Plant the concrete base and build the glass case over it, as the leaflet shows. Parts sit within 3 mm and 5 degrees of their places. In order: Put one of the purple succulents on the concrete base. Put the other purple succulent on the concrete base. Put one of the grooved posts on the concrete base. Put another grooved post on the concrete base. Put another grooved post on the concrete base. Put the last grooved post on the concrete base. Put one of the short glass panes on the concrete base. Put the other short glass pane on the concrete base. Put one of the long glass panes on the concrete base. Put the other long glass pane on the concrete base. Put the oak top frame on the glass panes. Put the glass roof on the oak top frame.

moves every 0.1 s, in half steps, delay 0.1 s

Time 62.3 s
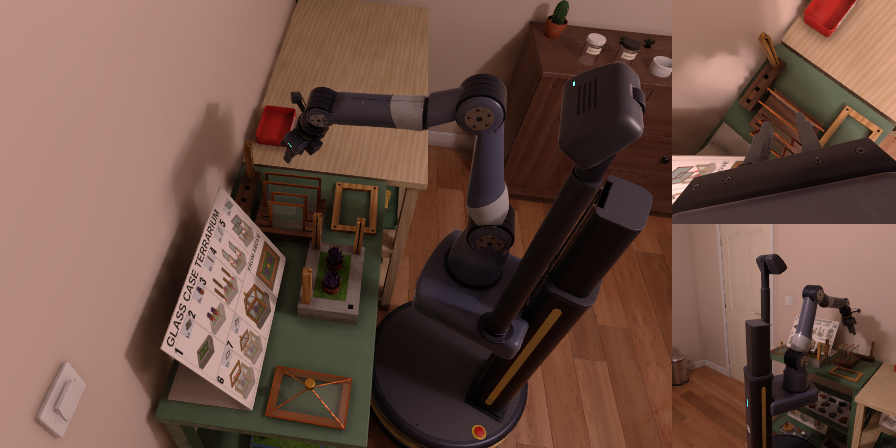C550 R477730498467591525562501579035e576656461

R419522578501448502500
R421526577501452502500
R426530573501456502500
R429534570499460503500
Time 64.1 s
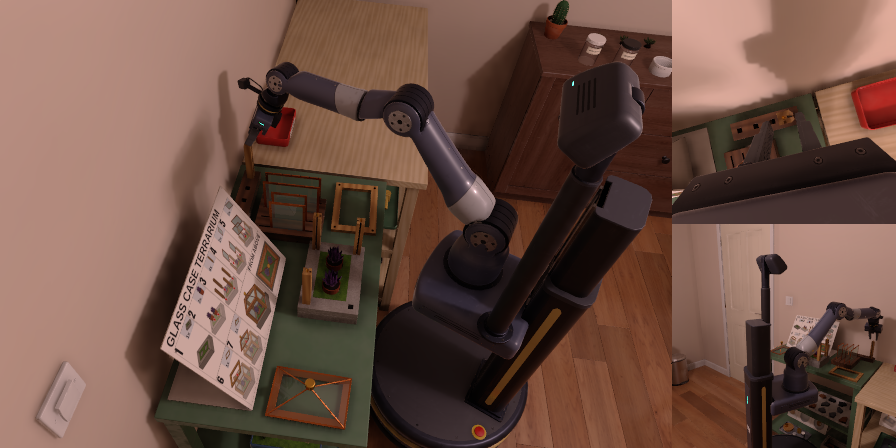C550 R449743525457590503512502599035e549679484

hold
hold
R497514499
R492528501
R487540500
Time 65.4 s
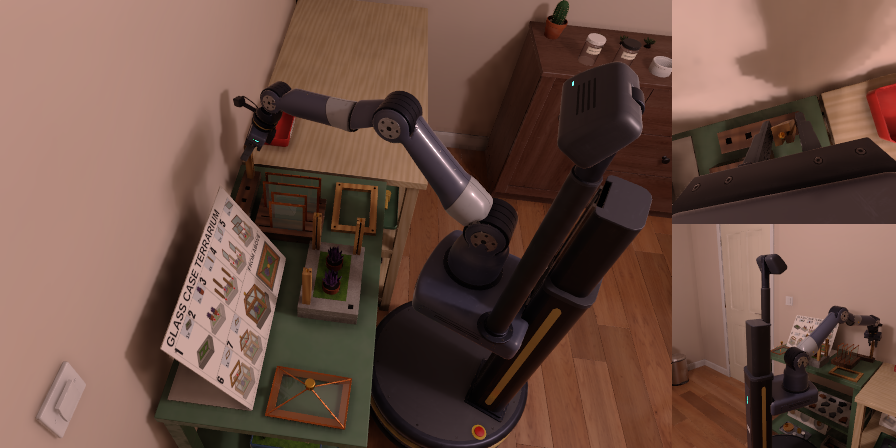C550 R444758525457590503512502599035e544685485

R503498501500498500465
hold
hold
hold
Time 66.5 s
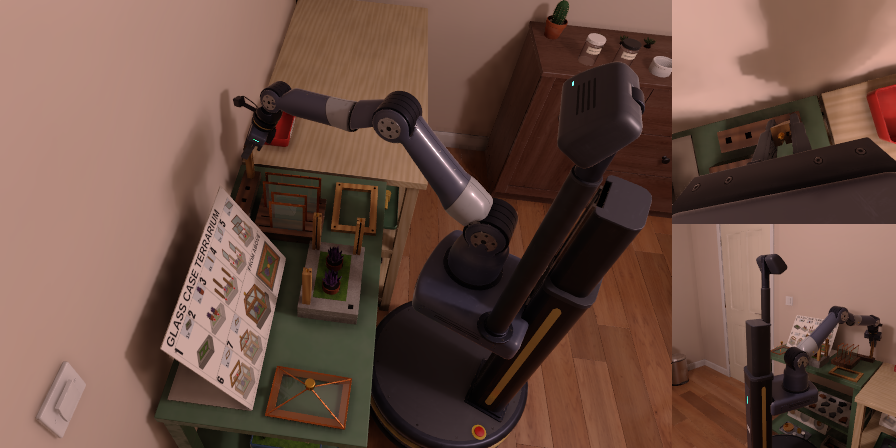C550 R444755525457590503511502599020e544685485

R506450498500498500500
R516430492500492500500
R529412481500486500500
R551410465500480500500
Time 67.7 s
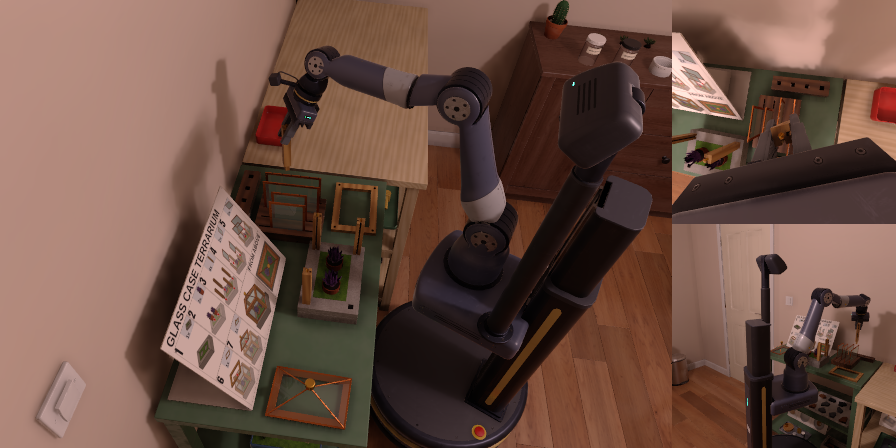C550 R478719496459590483464501593020e580655466

R583490411499462498500
R580494408500460500500
R577500407500460500500
R574504404497460499500
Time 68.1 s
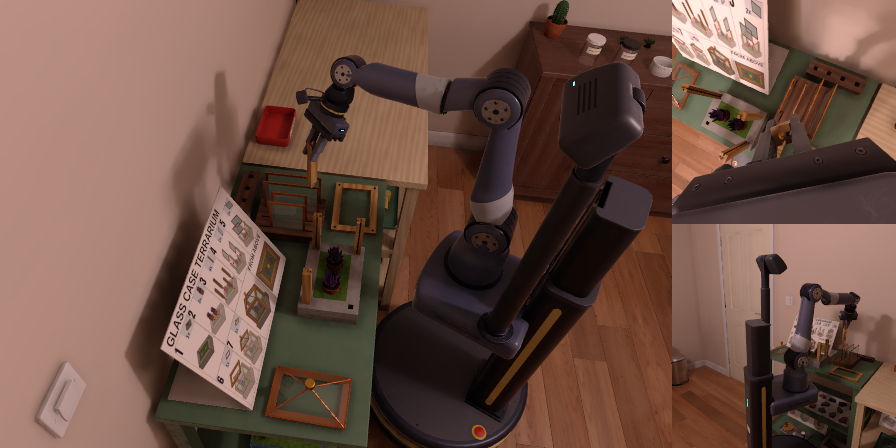C550 R496717477465590473439500579020e595651457

R570508403497460499500
R566512400499460498500
R561516398499462498500
R554520396500464500500
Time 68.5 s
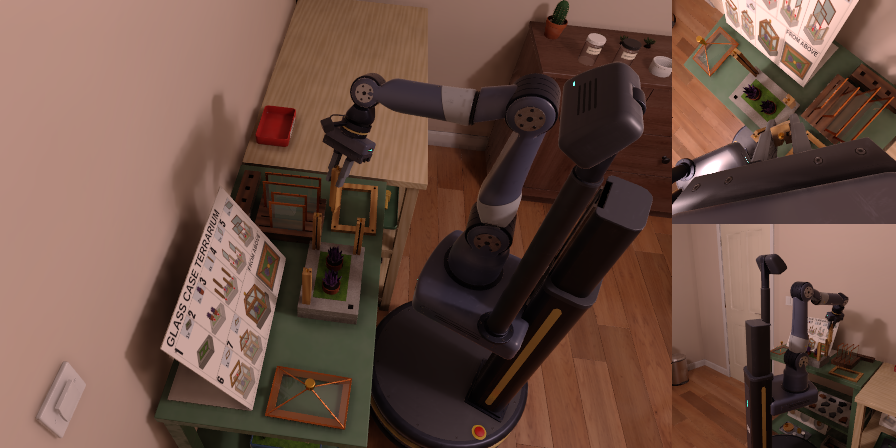C550 R511719456475590464419501558020e607650452

R548524396498464501500
R538530393498466501500
R530536394499468498500
R518542396499472498500
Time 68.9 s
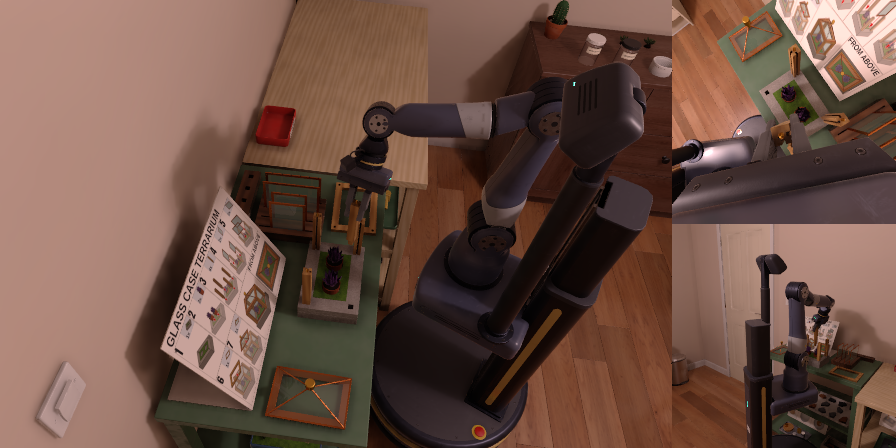C550 R520725433484590459407500536020e611650452

R508550397498474501500
R497558408498476501500
R488560426498480501500
R489552451498486501500
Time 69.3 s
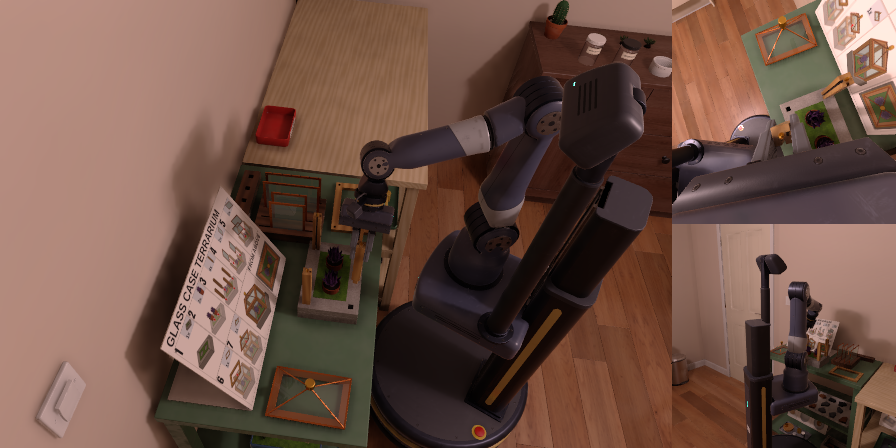C550 R522736412493590457402501518020e602650451

R493538475498492501500
R497520491
R497508499500500500500
hold
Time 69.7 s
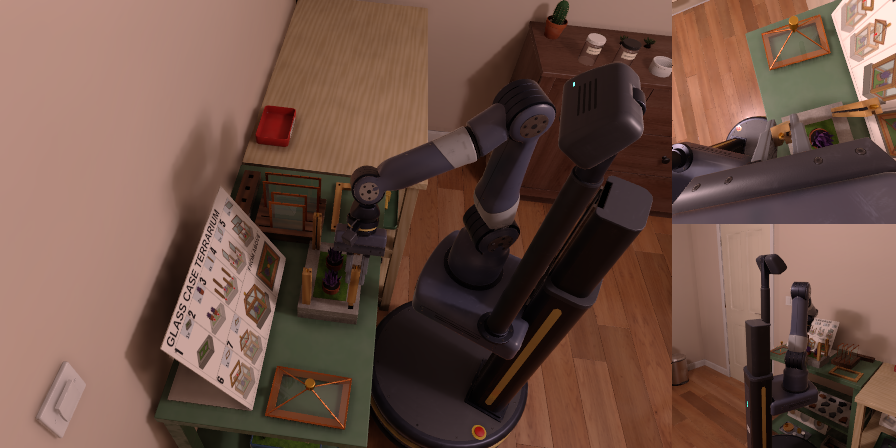C550 R520743407495589455401501513020e597650449

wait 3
R501500502
hold
R501500504
hold
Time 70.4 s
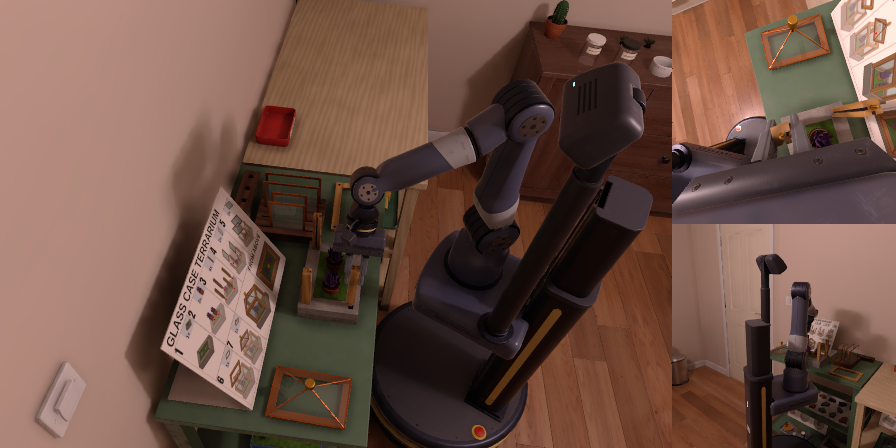C550 R520744407495589456401501513020e597650449

R501498502
hold
R502502499
R503506497502500499500
R503508497
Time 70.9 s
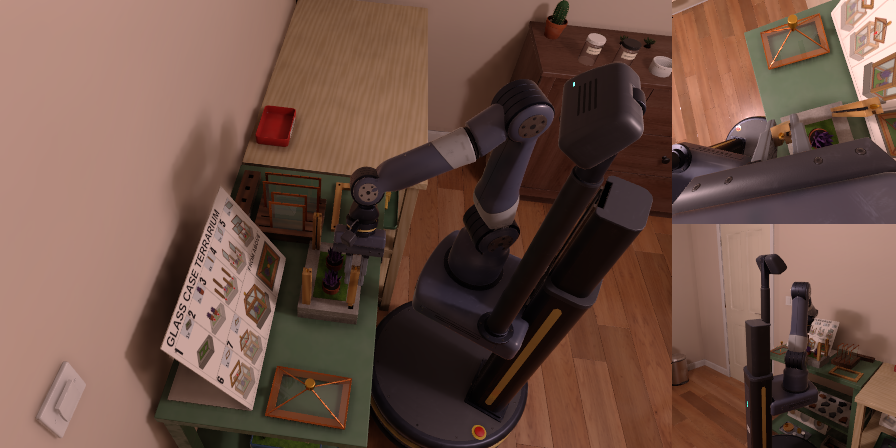C550 R520744407495590456401501513020e596650449

R502508499
R503510501
R503510501
R501510502
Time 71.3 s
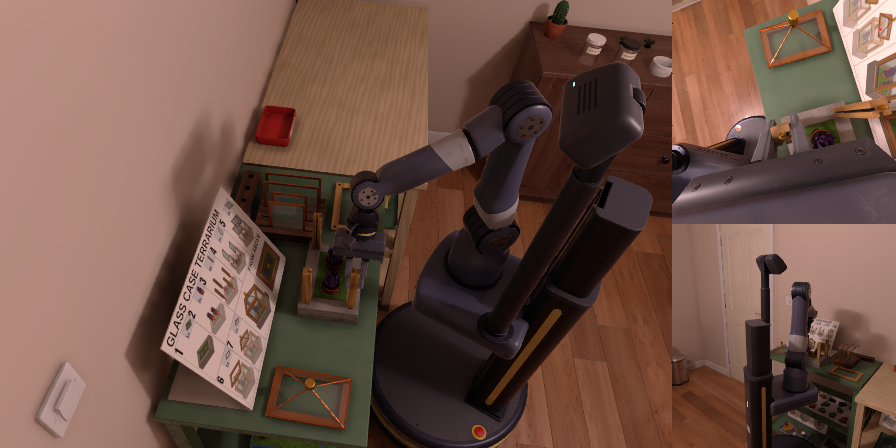C550 R521747407495590456401501513020e595651449

R501510502
R501510502
R501510502
R501510502
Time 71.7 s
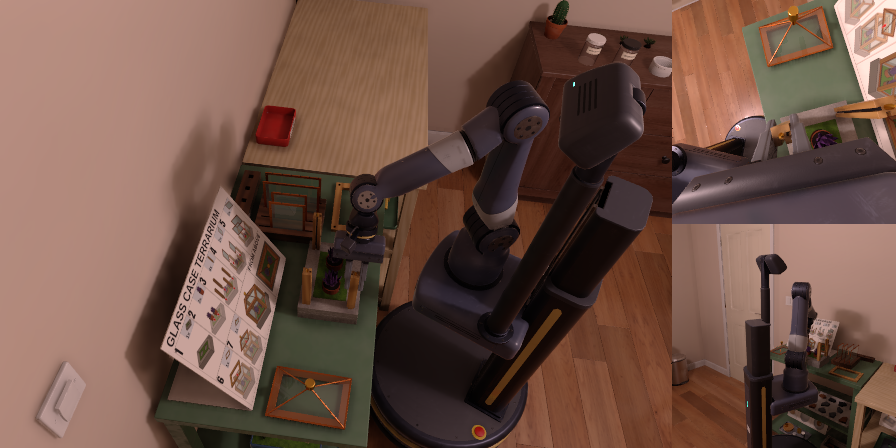C550 R521749407495590456401501513020e594651449

R501510502
R503510501
R503510501
R501508502
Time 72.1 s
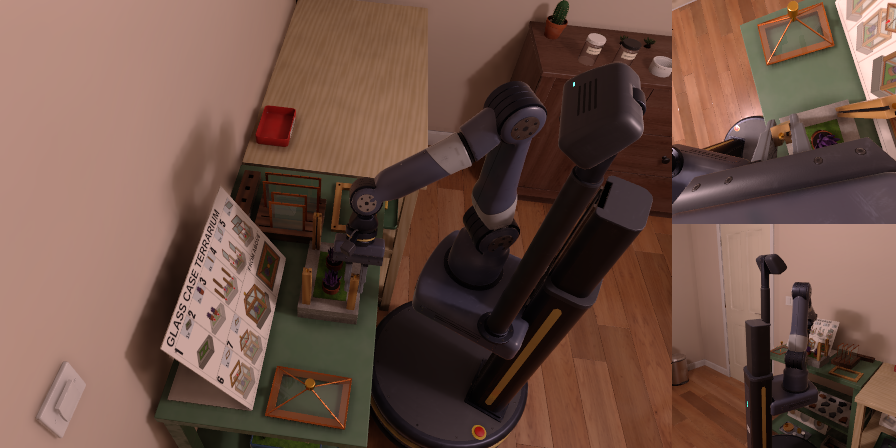C550 R521751407495590456401501513020e593651448

R501498502
hold
hold
hold
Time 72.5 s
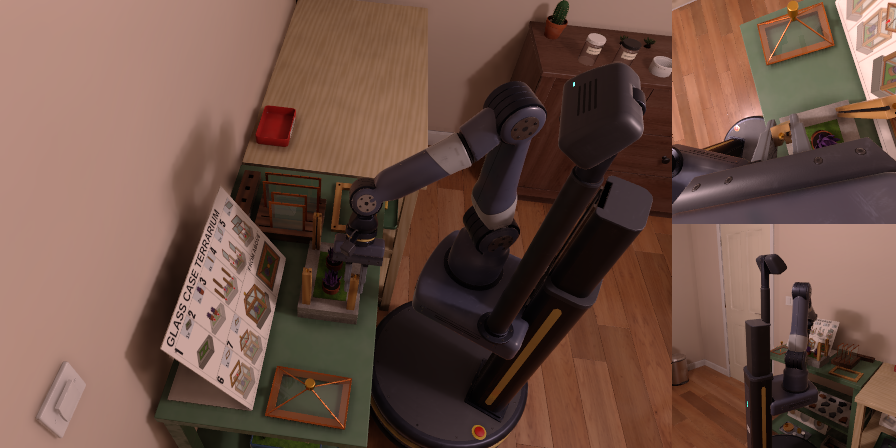C550 R521751407495590456401501513020e593651448

hold
hold
R503500501500500500515
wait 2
R500498500
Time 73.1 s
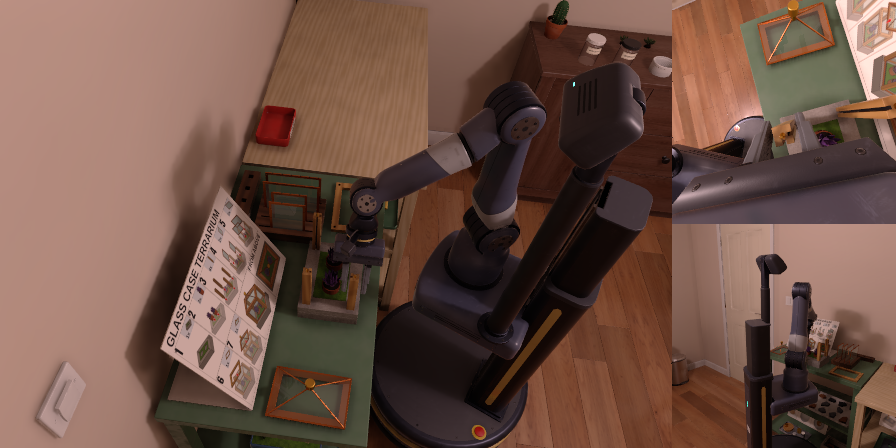C550 R521751407495590456401501513035e593651448

hold
hold
hold
R502476506
R503452508
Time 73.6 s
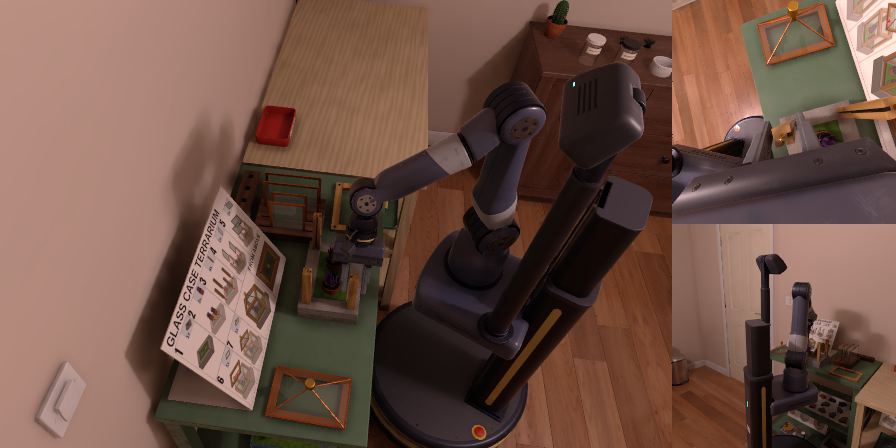C550 R521750407495590456401501513035e594651449

R501436508500502500500
R498432513499506498500
R484432538499518498500
R468438565500532500487
